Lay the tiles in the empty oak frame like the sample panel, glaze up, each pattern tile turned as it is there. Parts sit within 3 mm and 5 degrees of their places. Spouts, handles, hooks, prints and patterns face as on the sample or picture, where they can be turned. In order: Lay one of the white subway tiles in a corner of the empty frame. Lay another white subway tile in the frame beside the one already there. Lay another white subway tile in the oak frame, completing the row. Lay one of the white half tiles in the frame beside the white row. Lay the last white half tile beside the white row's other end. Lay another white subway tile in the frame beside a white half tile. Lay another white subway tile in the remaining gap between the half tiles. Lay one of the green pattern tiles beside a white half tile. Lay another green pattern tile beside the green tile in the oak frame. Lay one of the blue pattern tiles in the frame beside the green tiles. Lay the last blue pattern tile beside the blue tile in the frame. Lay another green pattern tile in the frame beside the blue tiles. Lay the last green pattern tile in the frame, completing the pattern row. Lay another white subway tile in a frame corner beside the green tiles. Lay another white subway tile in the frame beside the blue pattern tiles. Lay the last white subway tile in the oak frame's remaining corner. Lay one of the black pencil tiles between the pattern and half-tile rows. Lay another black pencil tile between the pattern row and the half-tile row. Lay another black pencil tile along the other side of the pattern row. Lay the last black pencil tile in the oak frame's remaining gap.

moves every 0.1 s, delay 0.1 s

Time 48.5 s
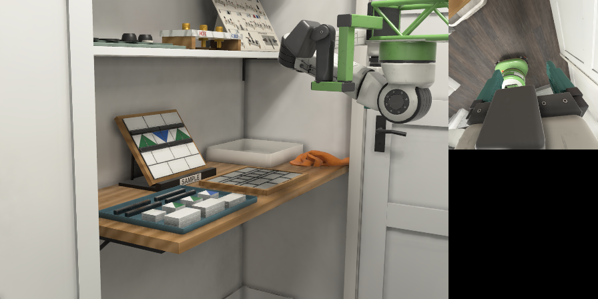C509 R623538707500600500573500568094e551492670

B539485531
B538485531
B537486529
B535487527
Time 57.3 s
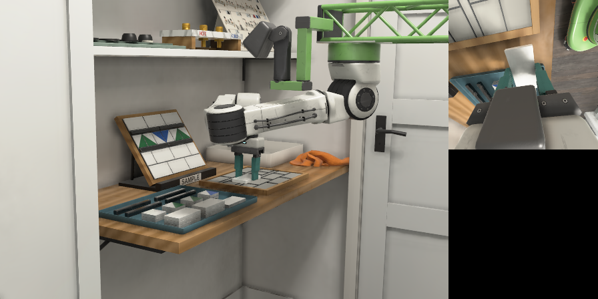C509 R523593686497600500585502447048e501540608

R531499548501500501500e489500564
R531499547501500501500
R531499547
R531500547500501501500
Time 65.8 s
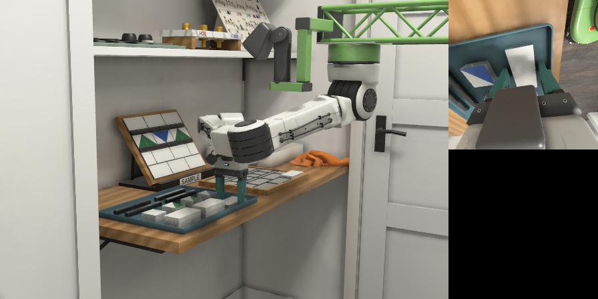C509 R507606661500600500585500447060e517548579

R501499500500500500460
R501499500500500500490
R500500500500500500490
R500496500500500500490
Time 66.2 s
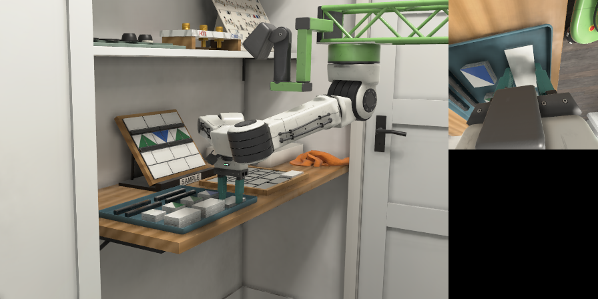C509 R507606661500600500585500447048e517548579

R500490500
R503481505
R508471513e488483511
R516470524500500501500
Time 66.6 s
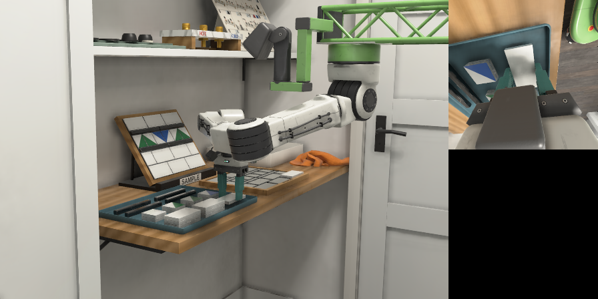C509 R507602661500600500585500447048e516546579

R523477535500500502500
R529487544500500502500
R531493547
R531497547500500501500e478500558
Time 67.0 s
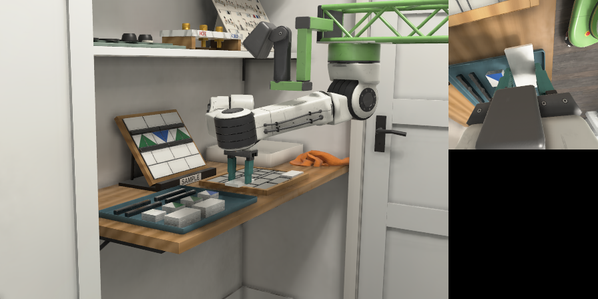C509 R517593677497600500585502447048e504542599

R531500547501500502500e483500561
R531500547e488501564
R531500547501500502500e492503564
R530500547e497502565
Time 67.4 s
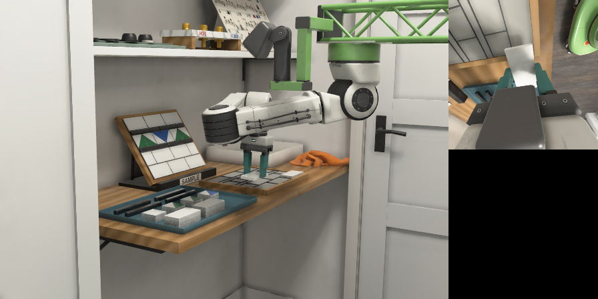C509 R529592694495600500585504447048e499542619

R531499547500500502500e501499566
R530500547e505498563
R530502546501500502500
R526505541
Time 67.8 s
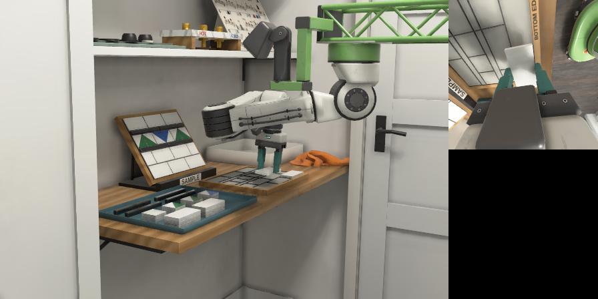C509 R541593714493600500585506447048e499542646

R522508533
R514510522
R507510510
R502508503500500501500
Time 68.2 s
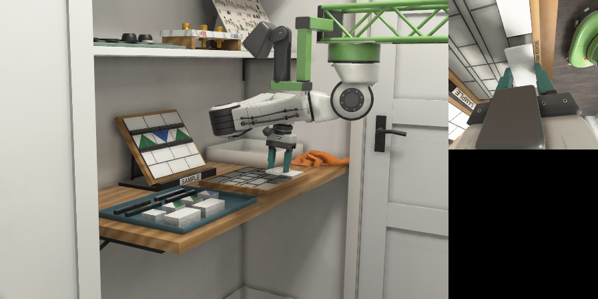C509 R551596728492600500585507447048e504544663

hold
hold
hold
hold
hold
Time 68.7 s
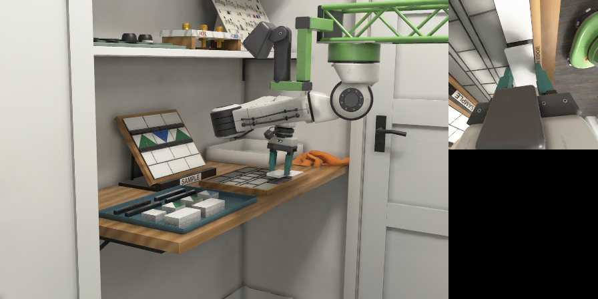C509 R551598728491600500584508447048e505545664

hold
R500499499
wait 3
R500504500
R499509500
R499510500
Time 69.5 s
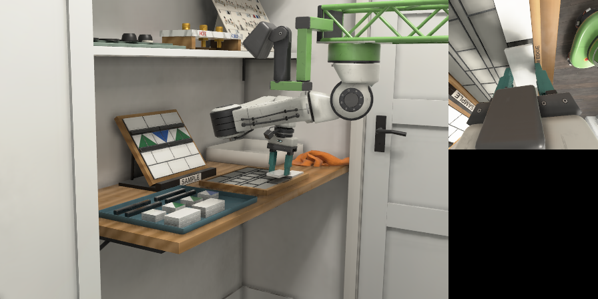C509 R551598728491600501584508447048e505545664

R500507500
R503504501
R504501501501500499500
R503501501500500497500
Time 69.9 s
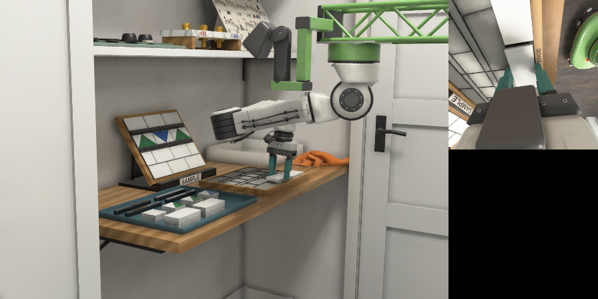C509 R551602728491600500584508447048e505547664

R501502501500500495500
R500503500500500494500
R500503500500500494500e498502493
hold
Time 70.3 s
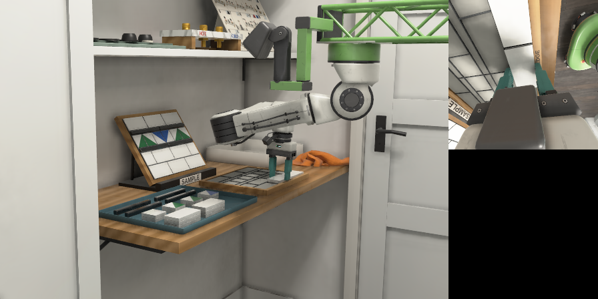C509 R552603729497600501585503447048e505549662

R500500500
hold
hold
R500500500500500500510
R500500500500500500507
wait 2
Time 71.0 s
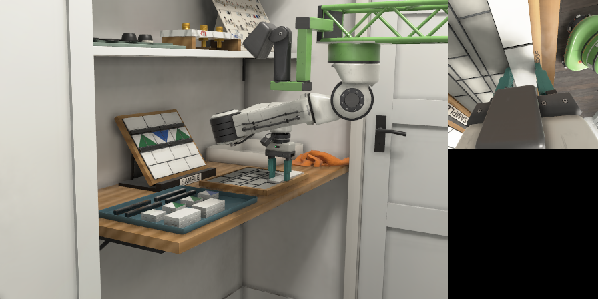C509 R552603729500600500585500447048e505549661

hold
hold
R500496500
R500489500
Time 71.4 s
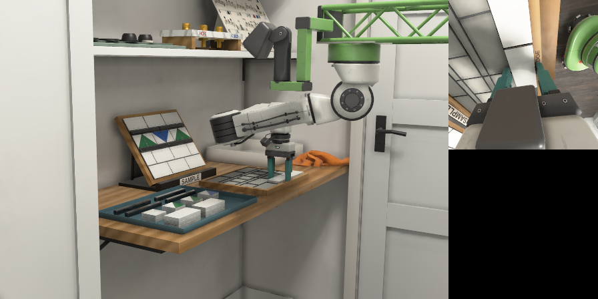C509 R552603729500600500585500447055e505549661

R496482493500500500508
R489476482
R480477469
R473483459
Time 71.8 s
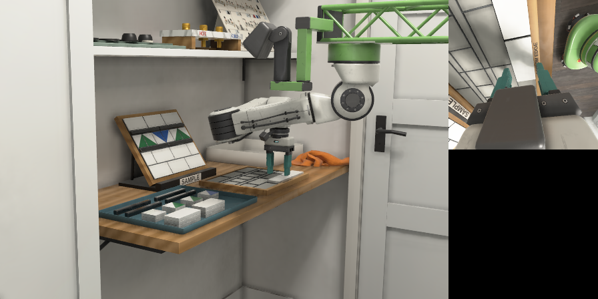C509 R548595724500600500585500447055e501545654

R470492453
R469497451e493497436
R469499450
R468500450
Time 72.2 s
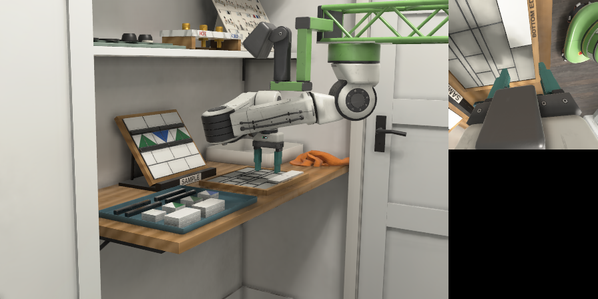C509 R538592707500600501585500447063e499544635

R468500451
R468500451
R469500451e517495439
R469500451e520492441
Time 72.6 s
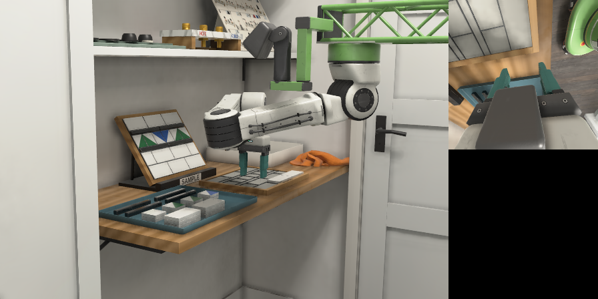C509 R524592687500600500585500447063e502544608

R468499451
R468499451
R468499451
R469500451
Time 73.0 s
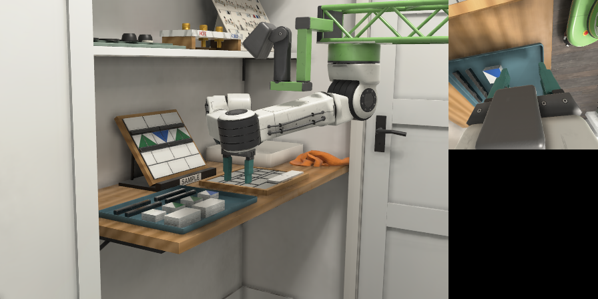C509 R511592666500600500585500447063e511542584

R469500452e528493464
R469500453e527492468
R472501456e524493474
R477502463
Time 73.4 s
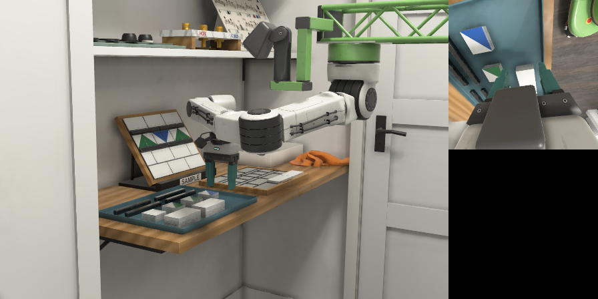C509 R498592646500600500585500447063e523540568

R483503474
R490506486
R497506495
hold
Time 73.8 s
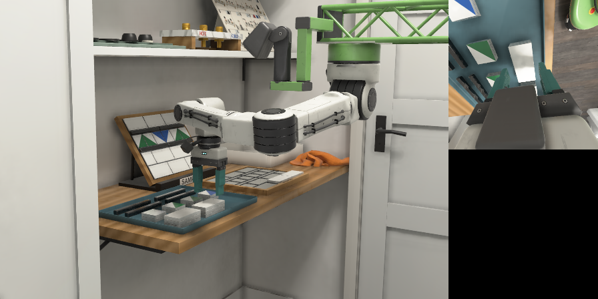C509 R490594635500600500585500447063e530540562

R500500500
R500500500500499500500
hold
hold
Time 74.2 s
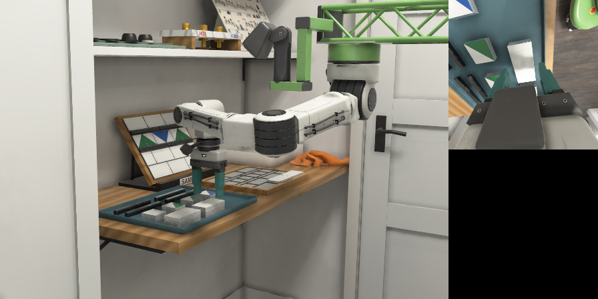C509 R490595634500600500585500447063e530540562

hold
hold
R500500501
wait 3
R501505500
R500510499500501500500
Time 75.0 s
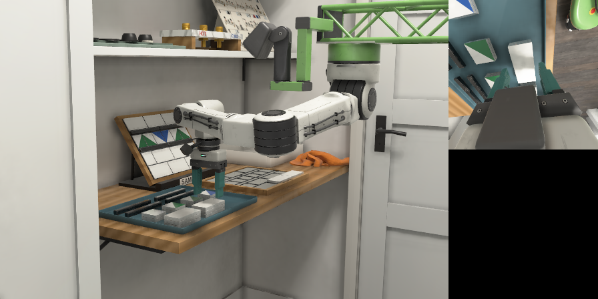C509 R490595635500600500585500448063e530541562

R500513499
R500512499
R501509500
R500505500
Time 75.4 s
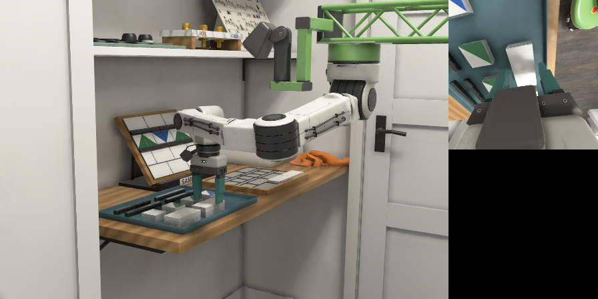C509 R490600634500600500585500447063e531544562

R500502500
hold
R500500500500500500460
R500500500500500500460
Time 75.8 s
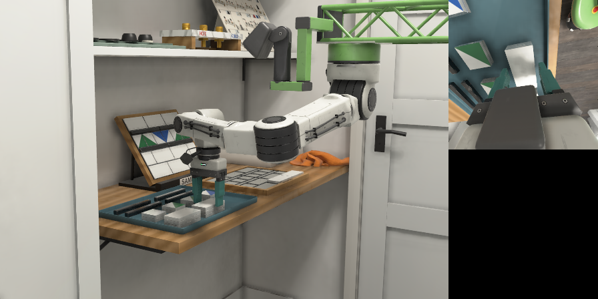C509 R490601634500600500585500447063e531544562

R500500500500500500460
R500500500500500500460
R500499500500500500460
R500499500500500500490
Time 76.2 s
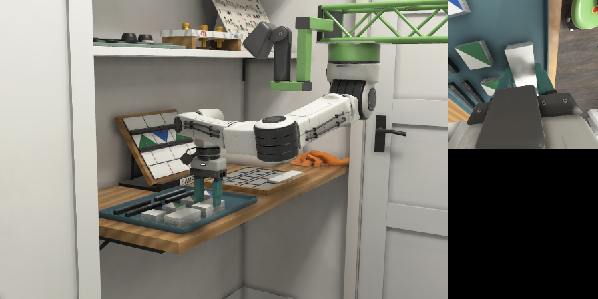C509 R490601634500600500585500447048e531544562

R501498500500500500490
R501493500500500500490
R502487502
R508481514500500501500
R517479527
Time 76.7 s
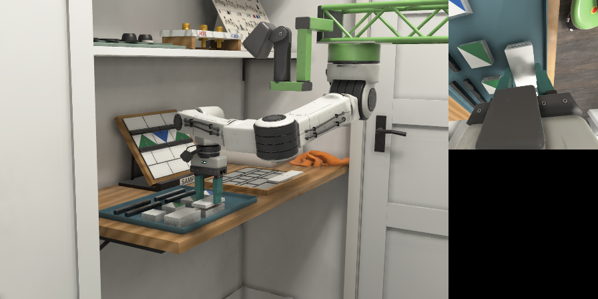C509 R491598635500600500585500447048e529542563

R525485539500500501500e478493519
R529492544500500502500e474495526
R531497548
R531498548500500502500
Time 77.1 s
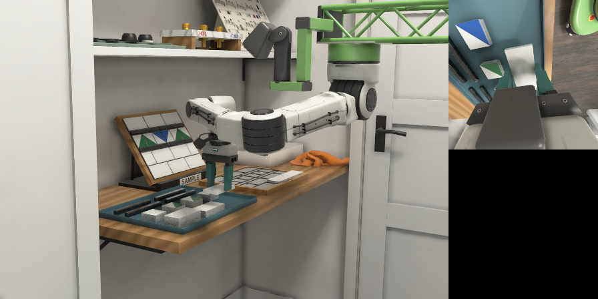C509 R500593649498600500585502447048e522540569

R531499549
R532500548500500501500
R532500548500500502500
R531500548e475502558
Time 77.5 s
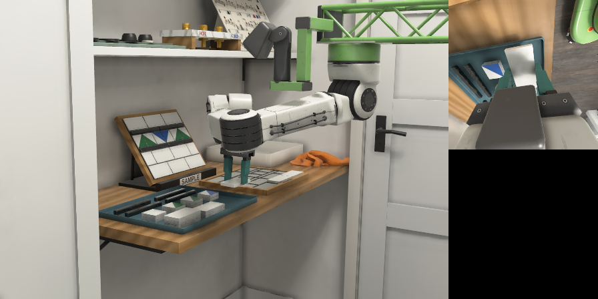C509 R514593671495600499585504447048e507543593

R531499548500500502500e477497562
R531500548e479485563
R531501547501500502500e484484563
R529502545
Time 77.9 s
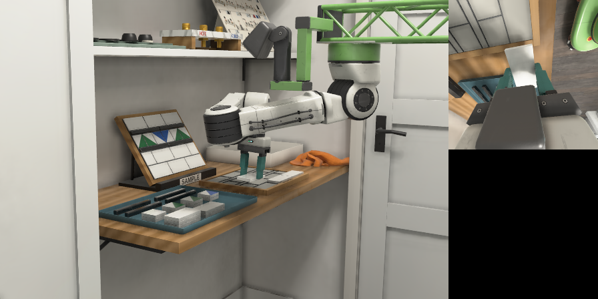C509 R527593691492600499585506447048e498538619

R525505538
R519509530500500501500
R511511517
R504510507
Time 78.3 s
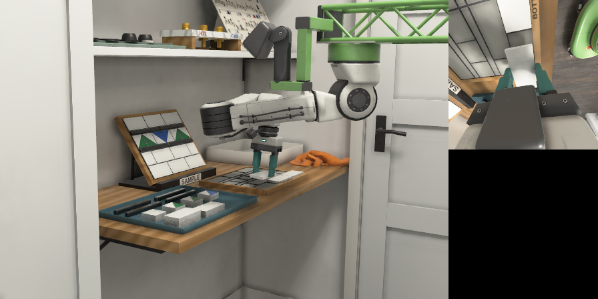C509 R537596706490600500584508447048e498541637

R501506501
R500502500
hold
hold
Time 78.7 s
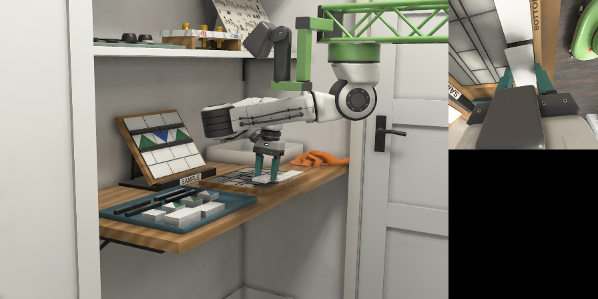C509 R537598707490600500584508447048e498542637

hold
R500504500
R500509500
R501510500
R501507500
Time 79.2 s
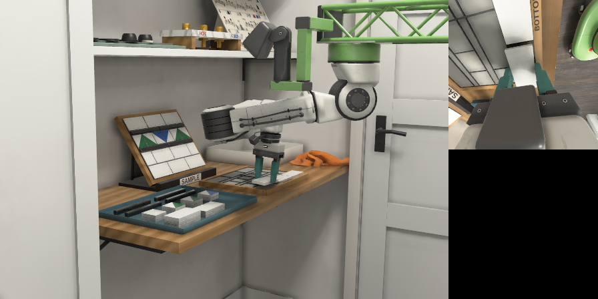C509 R537600707490600500584508447048e499543637

R502503501
R504501501
R503501501500500497500
R501502501501500494500
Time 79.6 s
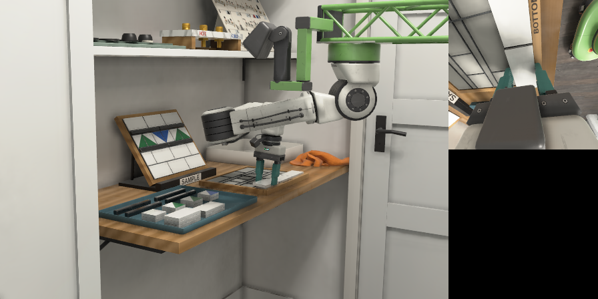C509 R538602707490600500584508447048e499545638

R500503501501500493500
R500503500501500494500
R500502500500500496500
hold
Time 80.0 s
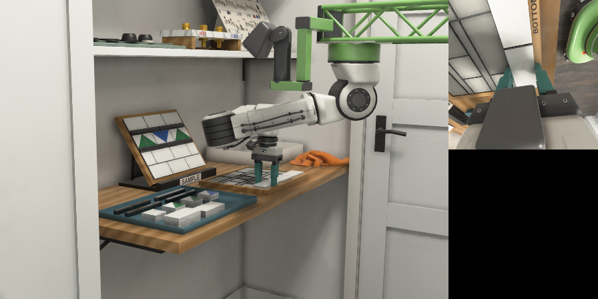C509 R538603707500600500585501447048e499547634

hold
R500500501500500500510
R500500501500500500507
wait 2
R501499500
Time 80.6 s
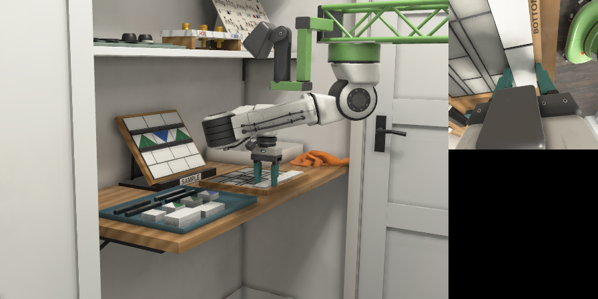C509 R538603707500600500585500447055e499548634

R501493499e498493500
R499486498500500500508
R490478489
R480475479
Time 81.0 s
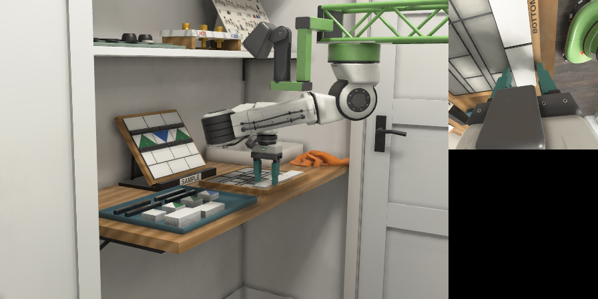C509 R538601707500600500585500447055e499546634

R470479468
R464488461
R460495458e509492443
R460498458e512492444
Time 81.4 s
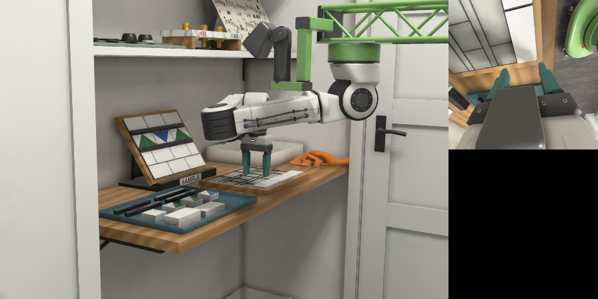C509 R527593695500600500585500447063e499541617

R460500458e515493448
R460500457
R460500457500499501500
R460500458
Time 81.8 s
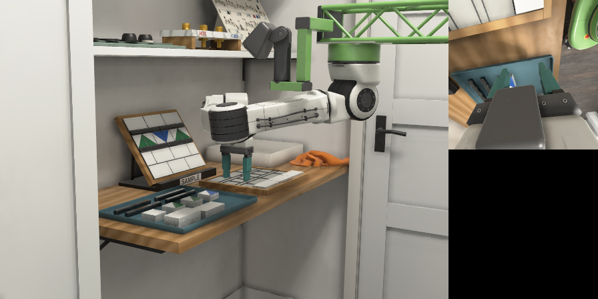C509 R510592677500600500585500447063e505538595

R461500458
R461499458
R460499458
R460500458
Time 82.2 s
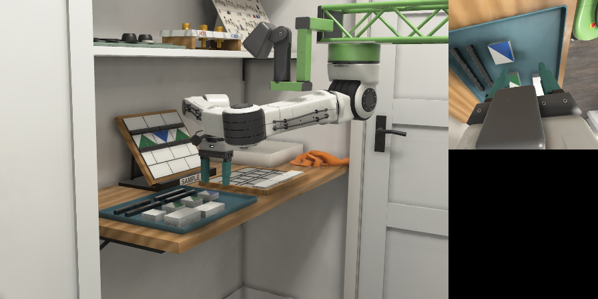C509 R493592660500600501585500447063e514538580

R460500458
R460500457e511503488
R460500457499499500500e509503490
R461500458e506499493
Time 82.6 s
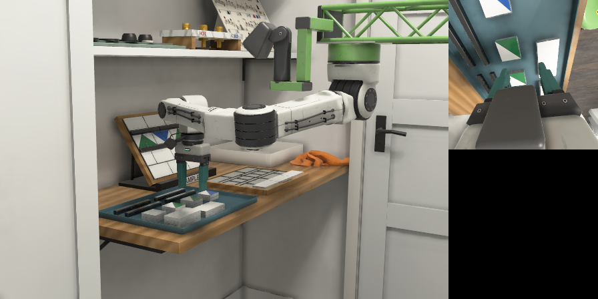C509 R476592642500600500585500447063e520538572

R462501459
R463502461
R468505466
R475507474
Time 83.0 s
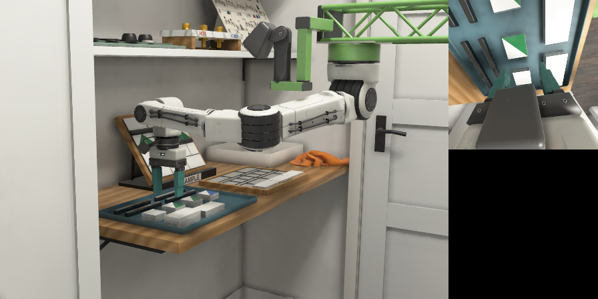C509 R460593625501600500585499448063e521538570

R485510485
R494510494
R499507499
hold
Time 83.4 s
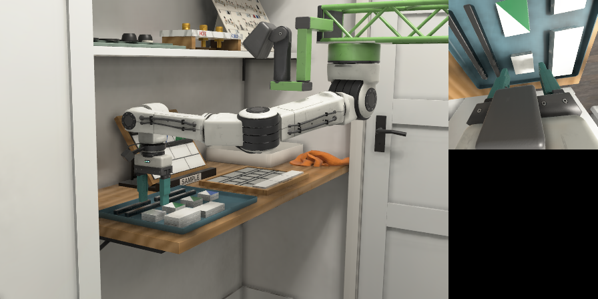C509 R453597617500600500585500448063e521540571

hold
hold
R500505501500501500500
R500510501e501503500
R501513501500501500500e501504500
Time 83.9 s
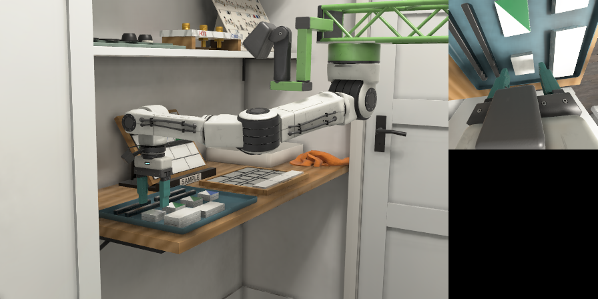C509 R453598618500600500585500448063e521540571

R501512500e501504500
R500509500
R500505500
R500502500
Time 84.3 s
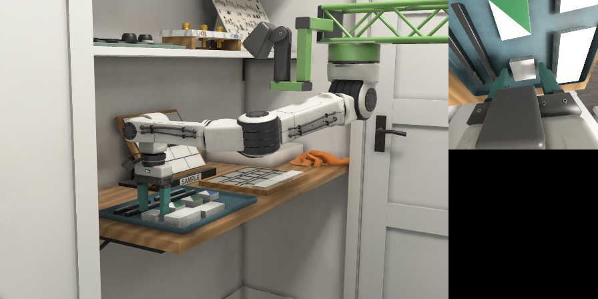C509 R453603618500600500585500447063e521542571

hold
hold
R501500500500500500460
R501500500500500500460
R500500500500500500460
